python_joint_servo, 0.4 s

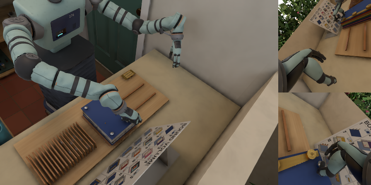R joints 105 51 -105 70 108 -39 31, 694 -173 88, 0 0 -100, 93 38 0, 13, tips 13 22 88, 14 59 91, 6 37 62. L joints 70 32 0 69 89 -116 13, 665 228 169, 0 0 -100, -73 68 0, 60, tips 13 -3 104, 18 -76 105, 4 -76 105. Torso joints 180. Base. Camera 914 -549 858, -30 55 -78, 81 58 10
right.servo_j([1.841, 0.891, -1.830, 1.217, 1.888, -0.682, 0.541])
right.gripper.move(0.013)
right.move_thumb(0.013, 0.022, 0.088)
right.move_index(0.014, 0.059, 0.091)
right.move_middle(0.006, 0.037, 0.062)
left.servo_j([1.223, 0.553, 0.006, 1.205, 1.548, -2.029, 0.222])
left.gripper.move(0.060)
left.move_thumb(0.013, -0.003, 0.104)
left.move_index(0.018, -0.076, 0.105)
left.move_middle(0.004, -0.076, 0.105)
torso.move(0.180)
base.move(0.000, 0.000, 0.000)

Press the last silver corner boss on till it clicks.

right.servo_j([1.864, 0.908, -1.825, 1.237, 1.889, -0.703, 0.556])
right.gripper.move(0.016)
right.move_thumb(0.015, 0.019, 0.092)
right.move_index(0.014, 0.058, 0.091)
left.servo_j([1.222, 0.556, 0.007, 1.216, 1.555, -2.036, 0.232])
left.move_thumb(0.013, -0.004, 0.104)
